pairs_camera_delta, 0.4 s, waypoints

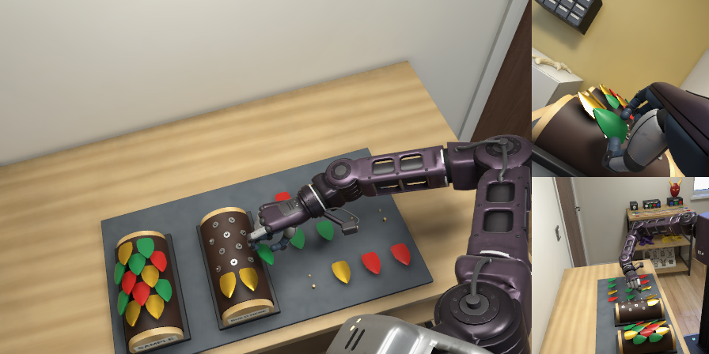R -7 136 949, -43 76 49, -82 -11 -56, 16, tips 14 19 91, 14 58 92, 5 37 55, -8 35 48, -18 35 44. Base. Camera 961, -8 -55 -83

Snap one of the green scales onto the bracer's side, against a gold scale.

position x=-14 y=+9 z=+3 rotation rx=-0.2 ry=-0.3 rz=+0.2 grip=-15 thumb thumb_x=+0 thumb_y=+2 thumb_z=-1 index index_x=+1 index_y=-5 index_z=-2 middle middle_x=+0 middle_y=+0 middle_z=+0 ring ring_x=+0 ring_y=-1 ring_z=+1 little little_x=+0 little_y=+0 little_z=+0 | base forward=+0 left=+0 turn_left=+0.0
